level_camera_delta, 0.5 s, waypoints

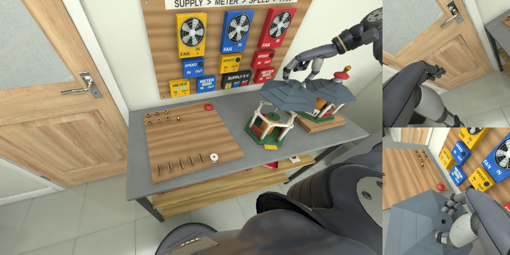R 399 298 491, -9 99 -14, -82 0 57, 37, tips 15 20 124, 23 72 125, 6 72 125, -10 43 56, -22 42 51. L -462 285 120, 0 100 0, 41 0 -91, 96, tips 15 12 123, 21 -106 124, 4 -106 125, -13 -107 122, -28 -104 102. Base. Camera 597, 0 76 65, 100 0 0

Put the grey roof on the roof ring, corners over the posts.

R500567500500500500485t502517496i499492498m500493498r500499500l500500500 L500500500500500500500 B500500500
